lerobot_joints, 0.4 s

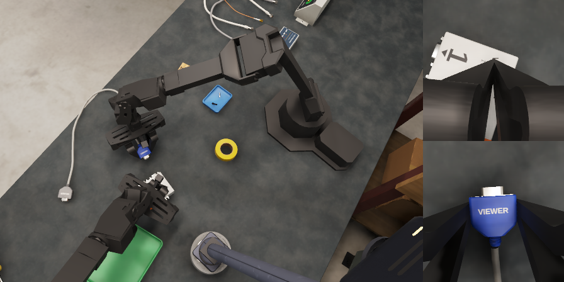R joints 50 34 82 18 70 58, 316 -74 838, -28 12 -95, 27 96 4, 33. L joints 72 22 103 19 24 153, 195 -32 856, 3 -54 -84, -99 -11 3, 0. Camera 12 109 1763, 19 -34 -92, -74 -67 9
{"right_j1.pos": 49.8, "right_j2.pos": 34.0, "right_j3.pos": 82.1, "right_j4.pos": 18.1, "right_j5.pos": 70.4, "right_j6.pos": 58.0, "right_grip.pos": 50, "left_j1.pos": 71.9, "left_j2.pos": 22.4, "left_j3.pos": 103.0, "left_j4.pos": 19.4, "left_j5.pos": 24.1, "left_j6.pos": 153.3, "left_grip.pos": 0}

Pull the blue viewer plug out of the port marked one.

{"right_j1.pos": 49.6, "right_j2.pos": 34.0, "right_j3.pos": 82.1, "right_j4.pos": 17.8, "right_j5.pos": 70.3, "right_j6.pos": 58.0, "right_grip.pos": 44, "left_j1.pos": 71.9, "left_j2.pos": 22.4, "left_j3.pos": 103.0, "left_j4.pos": 19.4, "left_j5.pos": 24.1, "left_j6.pos": 153.3, "left_grip.pos": 0}
